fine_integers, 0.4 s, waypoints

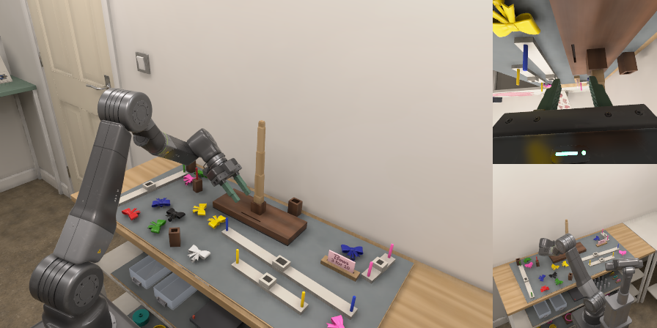R 621 -62 108, 0 -78 -62, 100 0 0, 46. Base. Camera -160 -703 773, 69 55 -48, 63 -78 2
62138,-6227,10822,16849,16883,-8119,4567,0,0,0

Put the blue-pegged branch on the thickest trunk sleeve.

53466,-12270,13295,17744,17021,-7795,4567,5,23,0
